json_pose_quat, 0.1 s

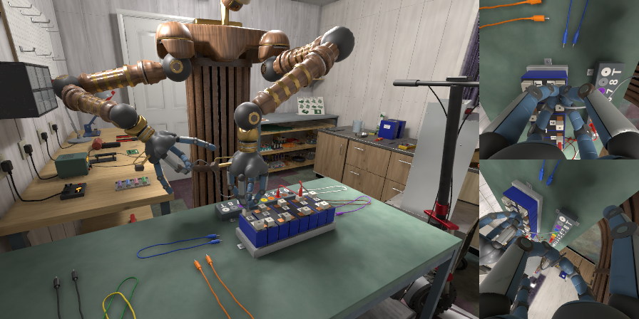R 424 -261 211, 11 70 -71, -98 19 4, 6, tips 0 -12 162, 116 0 177, 0 13 162, -116 0 177. L 601 -105 143, 0 1 -100, -62 -78 -1, 6, tips 0 13 178, 11 0 179, 0 -13 179, -15 0 178. Base. Camera 1236 -364 529, -89 32 -33, 34 94 1
{"right": {"position": [0.424, -0.261, 0.211], "rotation": [0.284, -0.583, 0.717, 0.256], "gripper": 0.006, "thumb": [0.000, -0.012, 0.162], "index": [0.116, 0.000, 0.177], "middle": [0.000, 0.013, 0.162], "ring": [-0.116, 0.000, 0.177]}, "left": {"position": [0.601, -0.105, 0.143], "rotation": [0.003, -0.945, 0.328, 0.000], "gripper": 0.006, "thumb": [0.000, 0.013, 0.178], "index": [0.011, 0.000, 0.179], "middle": [0.000, -0.013, 0.179], "ring": [-0.015, 0.000, 0.178]}, "base": [0.000, 0.000, 0.000]}

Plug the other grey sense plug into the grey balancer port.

{"right": {"gripper": 0.000, "thumb": [0.000, -0.002, 0.155], "index": [0.117, 0.000, 0.177], "middle": [0.000, -0.002, 0.151]}, "left": {"position": [0.599, -0.104, 0.130], "rotation": [0.003, -0.945, 0.328, 0.001], "gripper": 0.000, "thumb": [-0.003, -0.007, 0.166], "index": [-0.012, 0.002, 0.164], "middle": [-0.003, 0.013, 0.162], "ring": [0.012, 0.002, 0.160]}}
